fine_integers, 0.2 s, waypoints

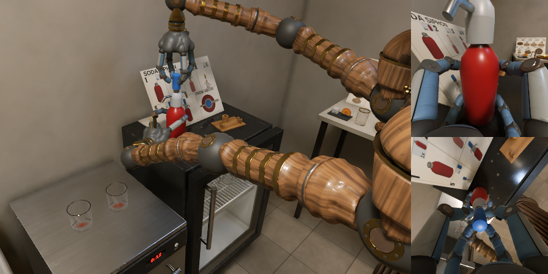R 815 -341 300, 0 0 -100, -84 55 0, 43, tips 0 -32 179, 31 0 179, 0 31 179, -32 0 179. L 814 -335 92, 0 -100 0, -70 0 71, 111, tips 0 66 178, 66 -1 179, 2 -65 179, -65 1 178. Base. Camera 213 626 724, 37 -77 -52, -89 -46 6
81463,-34124,29991,14901,-27615,13,4301,0,-3162,17906,3079,-24,17903,-6,3099,17891,-3156,6,17882,81372,-33530,9186,14826,-6137,6092,11082,0,6583,17813,6568,-52,17863,197,-6459,17852,-6457,110,17800,0,0,0

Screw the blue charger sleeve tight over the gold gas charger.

81544,-34192,29971,22844,-21508,-24,2908,0,-2341,17909,2221,-26,17919,-6,2386,17906,-2438,6,17896,81376,-33477,8979,14929,-6154,6132,9659,200,3852,17197,2492,1938,16381,-2066,-2573,16458,-2817,-2007,16589,-13,42,0
